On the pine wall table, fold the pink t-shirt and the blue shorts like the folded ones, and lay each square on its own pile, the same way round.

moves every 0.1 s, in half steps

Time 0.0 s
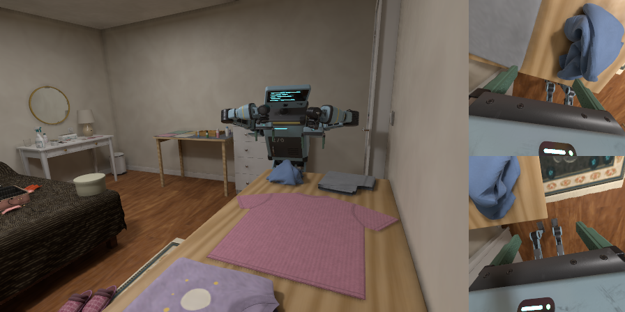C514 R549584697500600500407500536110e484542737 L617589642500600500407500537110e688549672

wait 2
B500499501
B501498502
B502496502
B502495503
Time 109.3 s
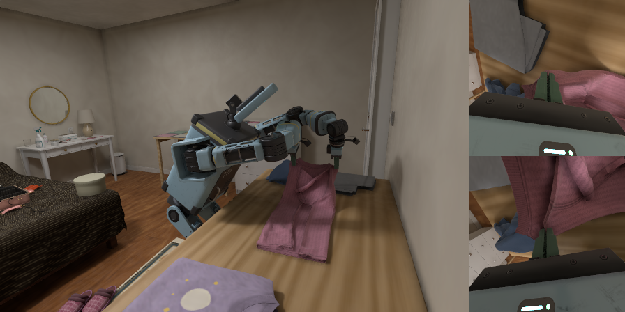C514 R574596581513595528459531414002e536554496 L622597557513595528460531414003e585537613

B500484500
B501481500
B501479500
B500476500
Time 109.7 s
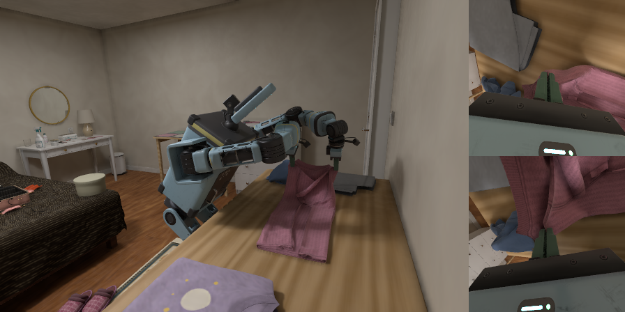C514 R571596574513595528459531414002e532554489 L619597550513595528460531414003e582537606

B500474500
B500472500
B501470500
B501468500
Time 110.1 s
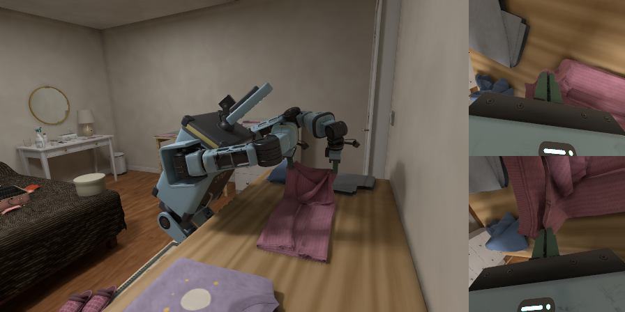C514 R566596564513595528460531414002e527554478 L614597539513595528460531414003e577537595

B500466500
B500464500
B501463500
B501462500
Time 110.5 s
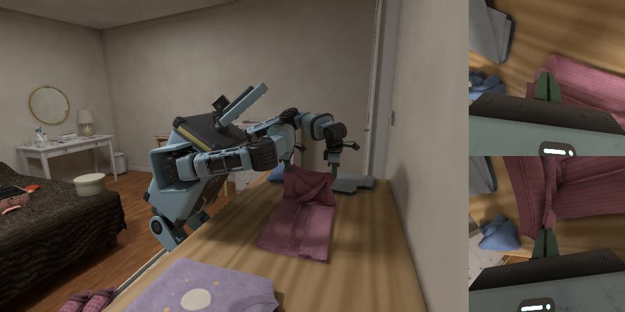C514 R560596550513595528460531414002e521554464 L607597525513595528460531414003e571537581

B500462500
B500461500
B501460500
B501460500
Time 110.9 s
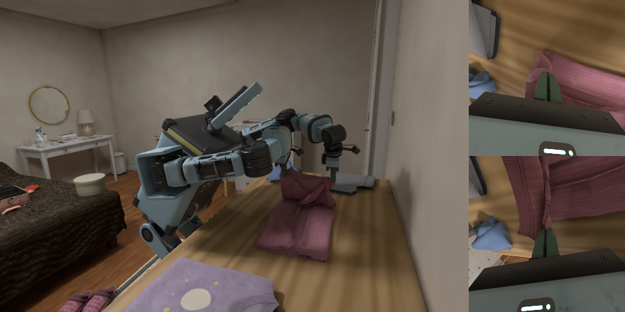C514 R553596534513595528460531414002e514554448 L600597510513595528460531414003e564537565

B501460500
B500460500
B500461501
B501462500
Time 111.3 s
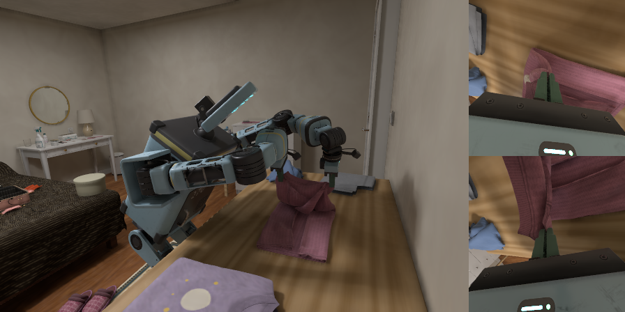C514 R545596518513595528460531414002e507554433 L593597494513595528460531414003e556537550

B501462500
B501463500
B500465500
B500466500
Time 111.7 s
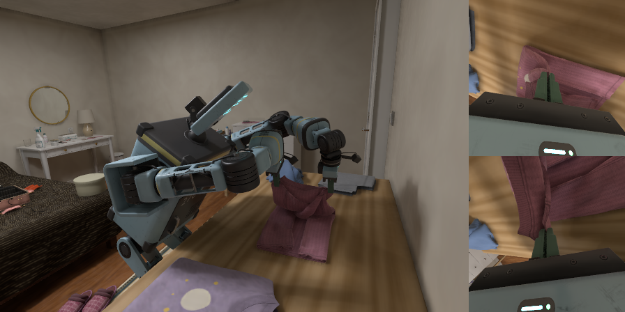C514 R539596504513595528460531414002e500554418 L586597479513595528460531414003e550537535

B500468500
B501469500
B501471500
B501474500
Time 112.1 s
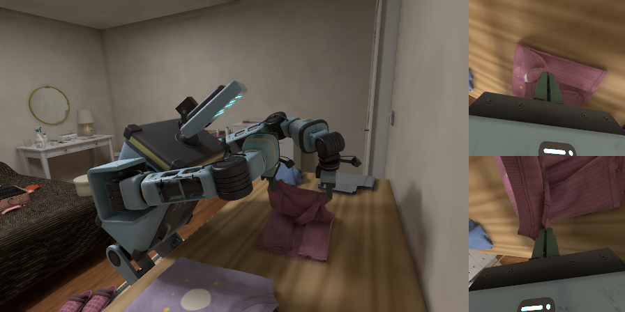C514 R533596492513595528460531414002e495554406 L581597467513595528460531414003e544537523

B500477500
B500479500
B500481500
B500483500
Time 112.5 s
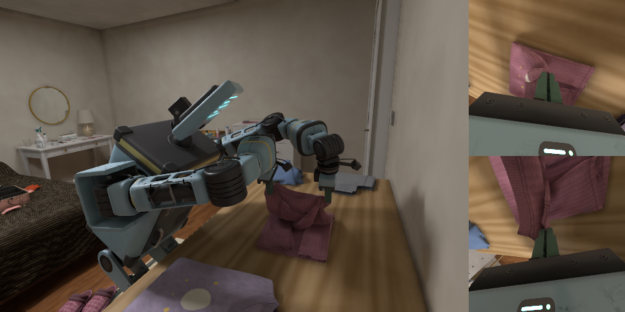C514 R529596483513595528460531414002e491554397 L577597459513595528460531414003e540537515

B500486500
B500489500
B500493500
B500496500
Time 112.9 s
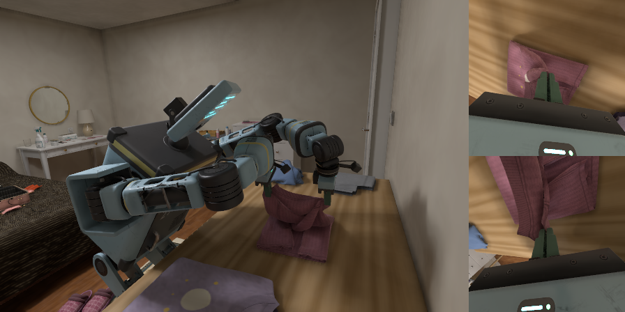C514 R527596479513595528460531414002e489554393 L575597454513595528460531414003e538537510

hold
hold
hold
hold
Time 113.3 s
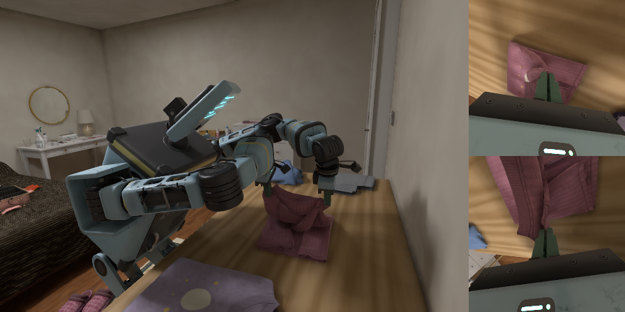C514 R527596478513595528460531414002e488554393 L575597454513595528460531414003e538537510

hold
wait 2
R499506496504500499500 L499506496504500499500
R495514493507500497500 L497514493507500497500
R494520490511500496500 L496522489511500496500
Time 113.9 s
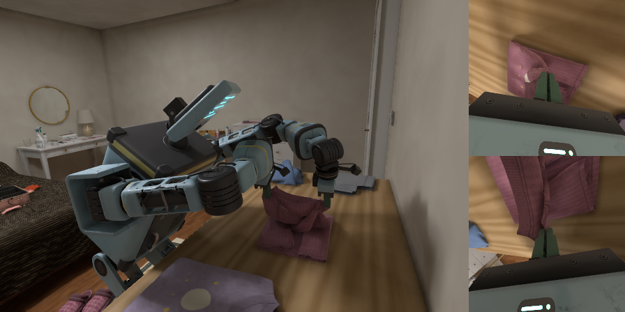C514 R527598478514594531460535415002e488556390 L574599453514594531460534415003e538537508

R493522488512500493500 L494524490512500493500
R491528488514500492500 L494526490514500492500
R491528488514500492500 L494528490514500492500
R492532486517500494500 L495532487516500492500
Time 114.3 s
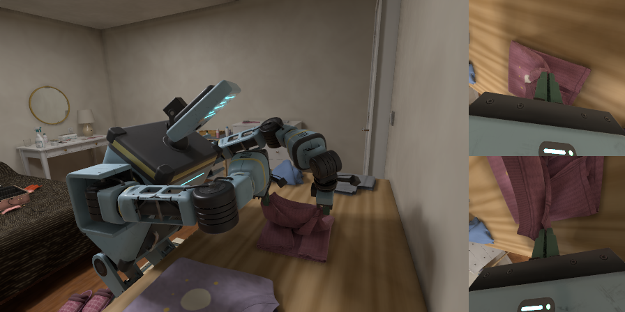C514 R525604475519589541462545419002e486562382 L573605451519589541463545419003e537540501

R492534486519500493500 L495534487519500493500
R492536486520500490500 L493534488521500492500
R493536488520500490500 L494536490520502490500
R492536490518500491500 L494536490520502490500
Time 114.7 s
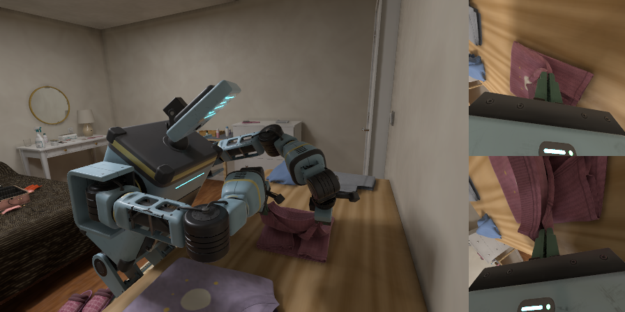C514 R524612472525581553465559427002e481572372 L572613448525581553465559427003e535546491

R492536490518500491500 L496538491518500491500e481528451
R494536490518500491500 L496538491518500491500
R495536491519500493500 L495536491516500492500
R495534493517500494500 L495534491516500492500
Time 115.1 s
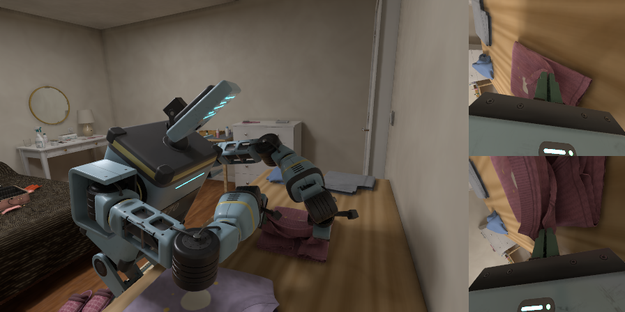C514 R522620470530572563469570435002e475583365 L571621446530572563469569435003e531553481

R495534493514500492500 L498532494516500492500
R495532493514500492500 L496532495515500494500
R498530494514500492500 L498530494513500495500
R499526496513500495500 L499526496512500493500
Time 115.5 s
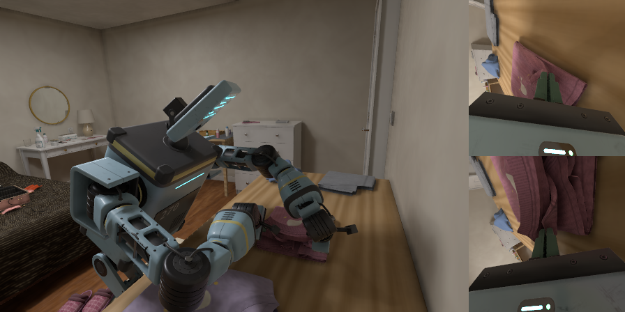C514 R522627469533563570473578443002e469592361 L570628445533563570473577443003e527562474

R497524497511500496500 L499524498510502494500e489540483
R499520496509500495500 L499520498509502496500e491538488
R499516498507500495500 L499516498507500497500e490532491
R499510498504500499500
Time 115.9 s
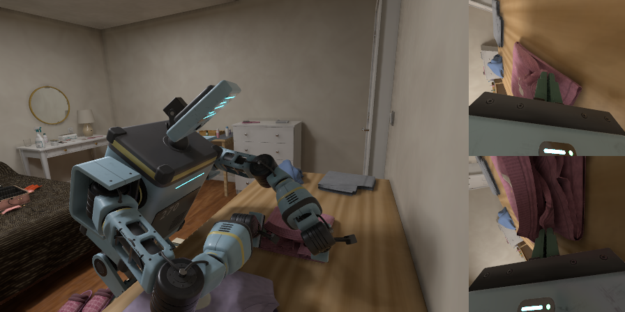C514 R521631468535557574476582448002e465598359 L570632445535558574475582448003e525570471

R500502500
L500500500502500499500
hold
hold
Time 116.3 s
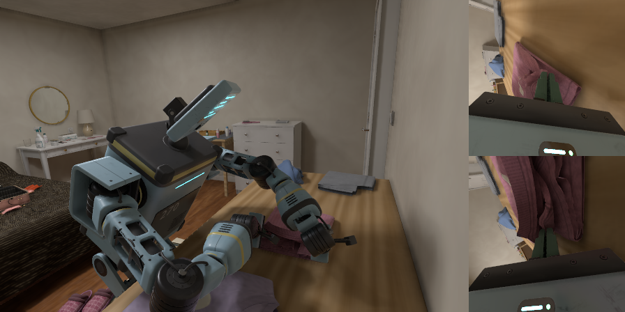C514 R521631468535558574475582448002e465598359 L570632444535557574475582448003e524571470

hold
R500500500
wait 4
R500500500500500500510 L501500502500500500510
R500500500500500500506 L501500502500500500506
hold
hold
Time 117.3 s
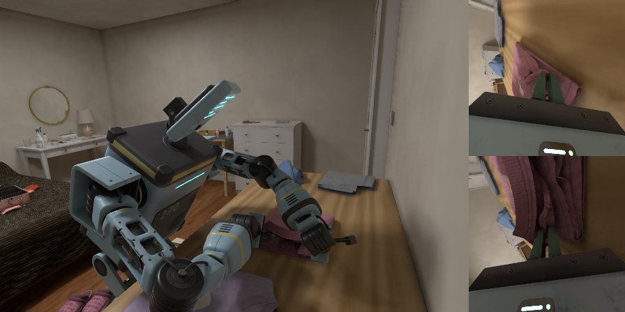C514 R521631468535558574475582448007e465598359 L570632445535557574475582448008e524571471

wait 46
R500500500500500500508 L500500500500500500507
hold
hold
R500498500
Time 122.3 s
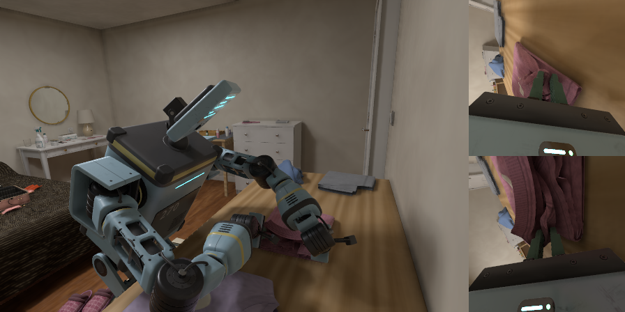C514 R521631468535558574475582448015e465598359 L570631445535557574475582448015e524571471

R500498500498500501503 L499500498498500501504
R499498498494500502500 L499498496494500502500
R498496494493500503500 L497496493491500504500
R493494488490500506500e509472495 L496494489487500505500
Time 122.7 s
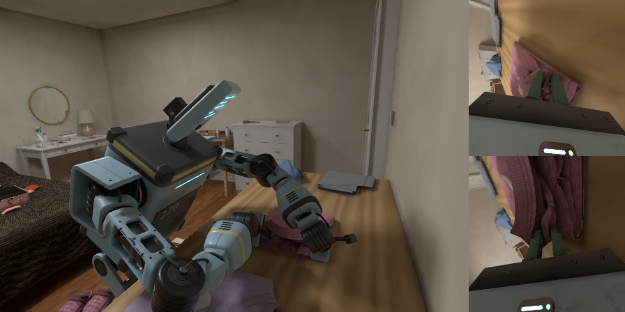C514 R521630468534560572474580445018e466596359 L570631444534560572474580445019e525569471

R489494483488500507500 L493494481486500508500
R488492479485500506500 L491490478486500508500
R487490477485500506503 L491490476488500507500
R490488478486500508503 L491488478487500505500
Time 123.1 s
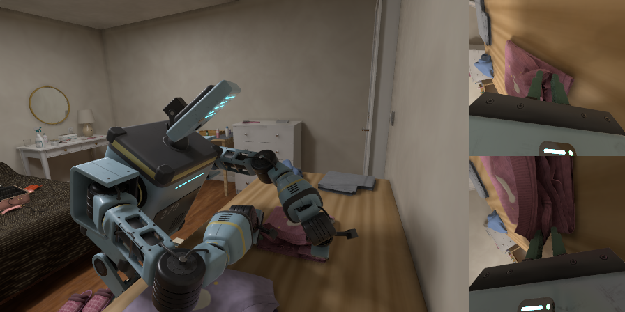C514 R519628463531569565471572437020e467590358 L568629439531569565470572438019e526566472

R491486482486500508500 L491488482485500506500
R494482485484500508500 L494484485484500508500
R495480487482500509500 L494478485482500509500
R495476487482500509500 L493472488482500509500
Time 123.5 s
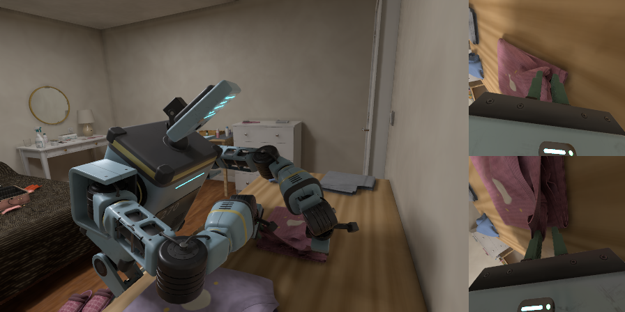C514 R517625460527578557466563430021e470582358 L566626436527578557467563430019e528562475

R494472490482500509500 L494468490482500509500
R496468489482500509500 L494468490482500509500
R496468491481500507500 L496468491482500509500
R497468493481500507500 L497468493482500509500
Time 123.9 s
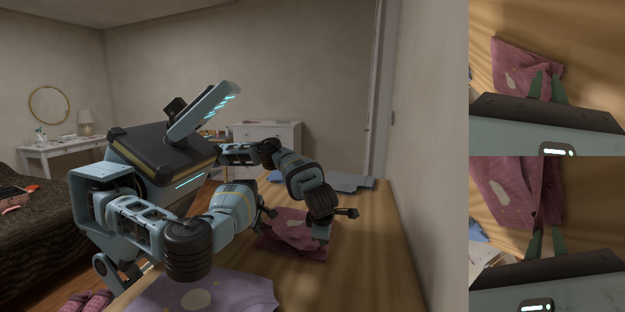C514 R516618457522586545463550422021e474573361 L565618433521586546463550422019e531556481

R499472496482500509500 L499470496481500507500e514470531
R500474500482500509500 L498474501481500507500e515470535
R503478503482500509500 L500476504482500509500
R505478507482500509500 L503478507480500510500
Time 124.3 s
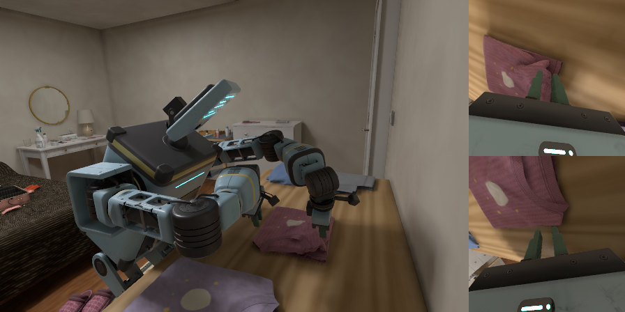C514 R516612457516593533460537416021e478564367 L565612433516593533460537416019e535550489

R507480512482500509500 L505480513482500509500
R508478516481500507500 L505478518482500509500
R509478518481500507500 L506480521482500509500
R510480520482500509500 L507480525482500509500
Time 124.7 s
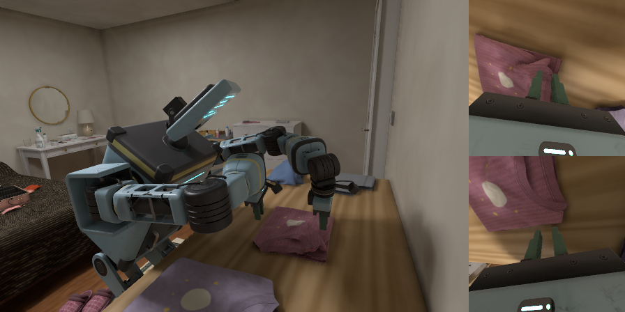C514 R517608460510597520458522412021e483557377 L566608437510598520458522412019e539548500

R514482525482500509500 L508482527482500509500
R515482528481500507500 L510482531482500509500
R516482530481500507500 L512484536482500509500
R517484532482500509500 L512484538482500509500
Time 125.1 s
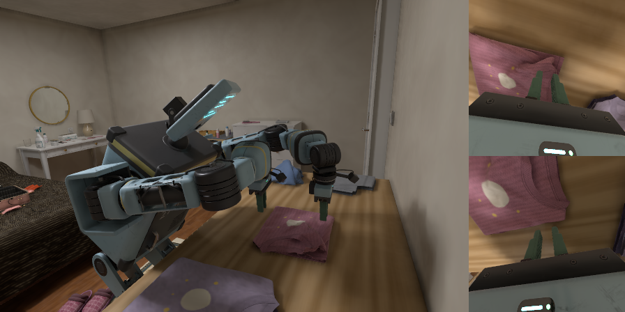C514 R520604466503600507457507410021e488552391 L568604443503600506457507410019e542547513

R514488527486500508500 L510488531486500508500e505496552
R508494514493500503500e503486531 Le500498523
hold
L499500498
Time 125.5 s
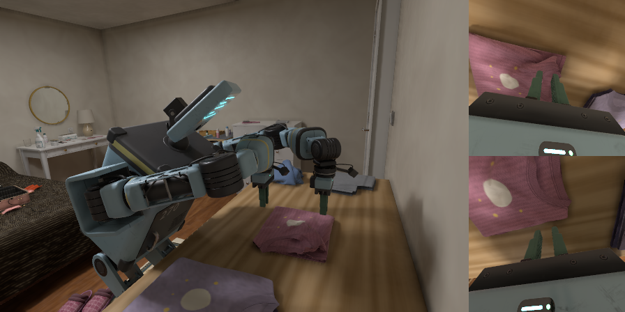C514 R522602470500600500457500410021e489549399 L569602447500600500457500410019e543547520

hold
hold
hold
hold
L501502502
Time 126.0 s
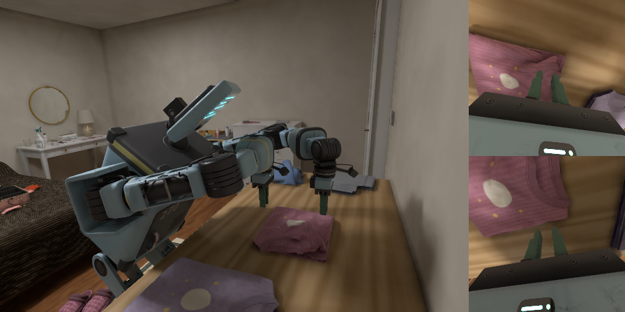C514 R522602470500600500457500410021e489549399 L569602447500600500457500410019e543547520

hold
hold
hold
R497500499500506500500 L502510506498500501500
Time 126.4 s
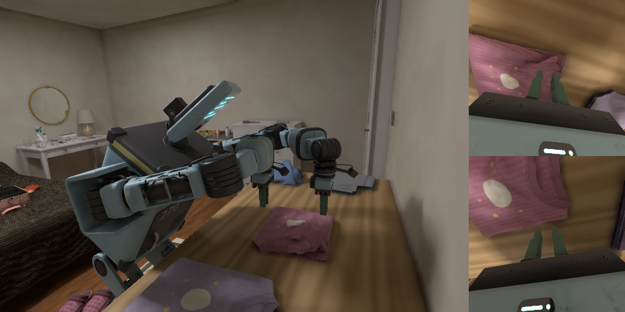C514 R522602470500600500457500410021e489549399 L569602447500600500457500410019e543547520

R497500499500512500503 L507522512496500501500
R497500499500518500500 L509530518494500502500
R496500500500522500500 L510534520494500502500
R496500500500524500500 L509538522494500502500
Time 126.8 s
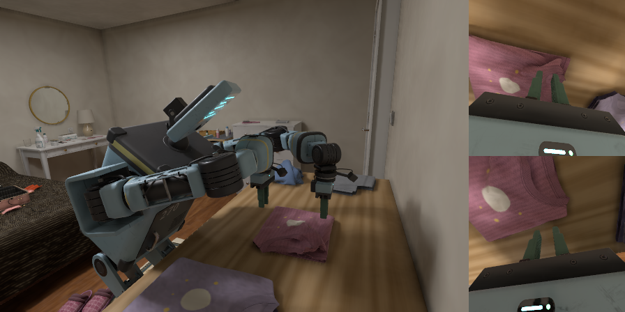C514 R521602469500600500446500416024e489549399 L571608451499600497457496410019e544551525

R496500500500526500505 L511540524493500503500e504518528
R493500498500528500500 L511544524493500505500
R493500498500530500503 L511544524493500505500
R495500498501532502500 L510544520493500503500
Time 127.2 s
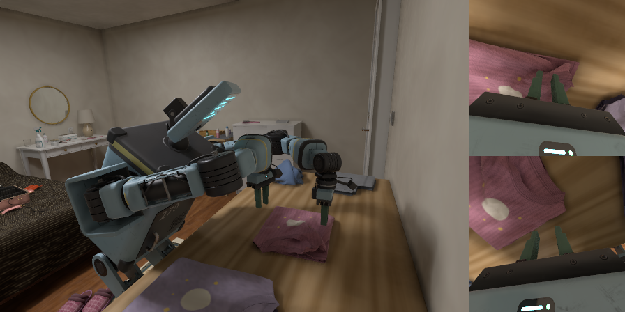C514 R520602469500600500430500429032e488548398 L573617456496600492457491410019e545556531

R495500498501534502503 L508542516491500504500
R494500496500536500500 L505540513491500504500
R494500496500536500503 L503538507493500503500
R494500496500534500500 L501536504
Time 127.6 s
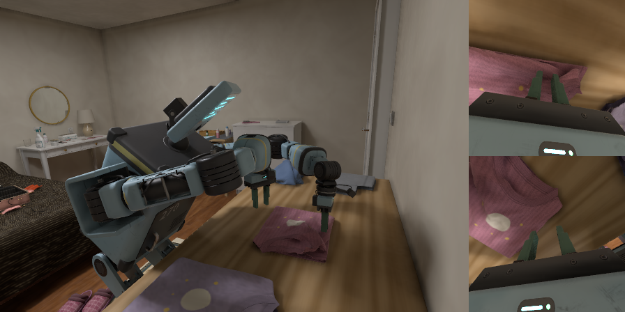C514 R519602468500600500414500449038e488547397 L575626459493599486458484411019e546562536

R494500496500534500500 L500532500498500501500
R494500496500534500500 L500530500
R495500498500534500504 L500526500e500504496
R495500498500532500500 L500524500
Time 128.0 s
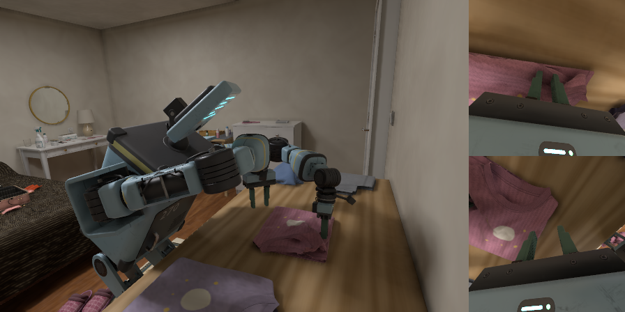C514 R517602468500600500404500473042e487545396 L575633459493599485458483411019e546565536

R495500498500528500500 L500520500
R497500497500524500500 L500520500
R497500497500522500503 L500514500
R497500497500520500500 L500514500
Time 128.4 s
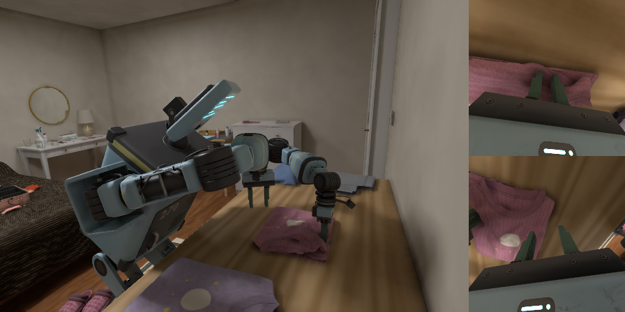C514 R516602467500600500400500492045e487544396 L575636459493599485458483411019e546566535

R499500496500516500500 L500512500
R501500497500510500500
hold
hold
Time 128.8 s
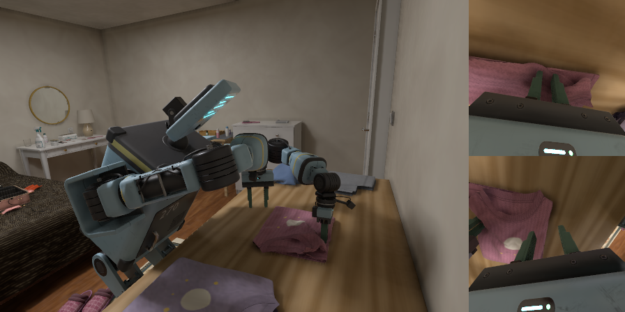C514 R516602467500600500400500500045e486543395 L575636459493599485458483411018e546566535

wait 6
L497510499501500502512
R502500499500506500500 L496510495503500501500
R502500499500514500500 L496508491504500499519
R502500499503518501500e496488500 L497508493506500498500
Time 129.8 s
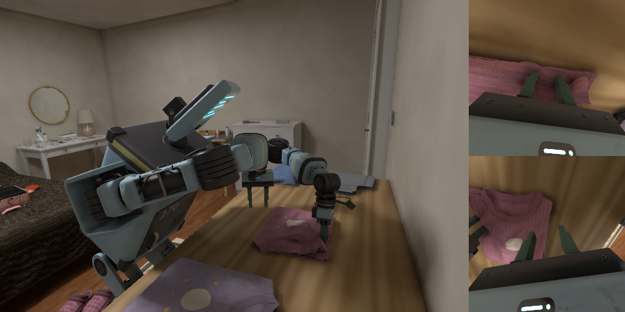C514 R516602466500600500400500505045e486543395 L574636457494599486458485411039e546566533

R502502499503522501500 L496510495506500498511
R502500499500526500500 L495508491504500499500
R502500499500528500500 L496510491504500499511
R501500502500530500500 L494508490
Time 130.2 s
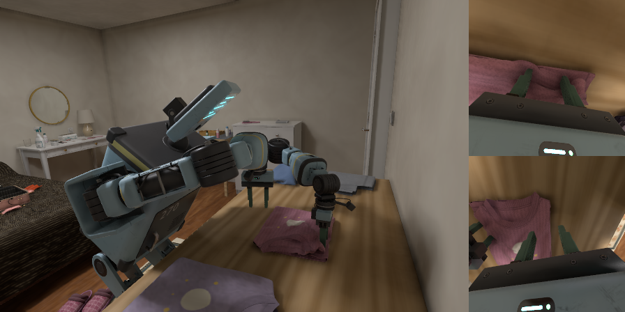C514 R516602466500600500403500523045e486541395 L573636455496599490457489410060e546566530

R500502500500532500500 L495508493504500499510
R500502500500532500500 L494508490
R502500499500532500500 L496508491503500501511
R502498499500532500500 L496508489
